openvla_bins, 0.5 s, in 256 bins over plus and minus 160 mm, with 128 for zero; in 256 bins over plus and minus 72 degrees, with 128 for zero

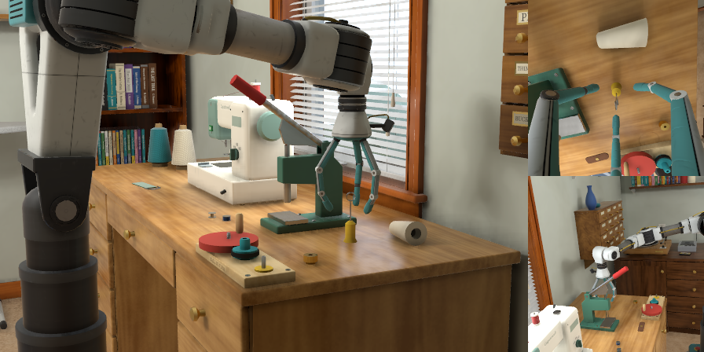R 187 62 1544, 1 99 16, -36 15 -92, 77, tips 0 -44 199, 40 22 200, -39 23 200. Base. Camera 395, -1 -99 -16

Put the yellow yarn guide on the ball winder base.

128 157 133 128 128 128 46 128 144 128 114 120 128 142 120 128 128 128 128
